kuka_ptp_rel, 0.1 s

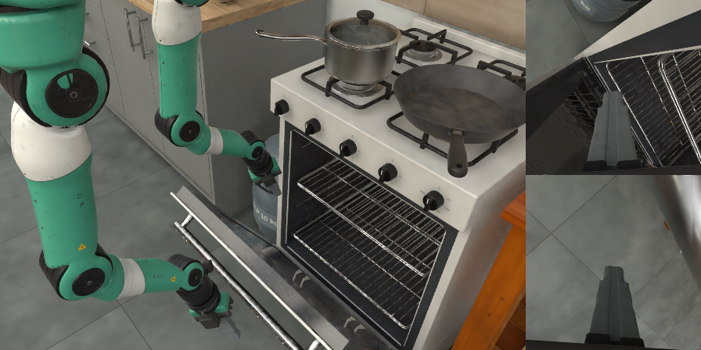R joints -56 -16 71 -21 -39 149, 153 -71 532, 35 12 -93, 92 17 37, 0. L joints 53 -15 75 -3 -35 -109, 140 396 553, 23 35 -91, 81 45 38, 0. Torso joints 226. Base. Camera 362 -616 1485, -19 74 -64, 97 25 0

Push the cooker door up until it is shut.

R: PTP_REL {A1 0.26, A2 0.07, A3 1.26, A4 0.96, A5 0.65, A6 -1.74}
R: GRIP(0.3)
L: PTP_REL {A1 6.54, A2 -0.15, A3 2.19, A4 0.91, A5 -2.17, A6 -6.76}
L: GRIP(0.5)
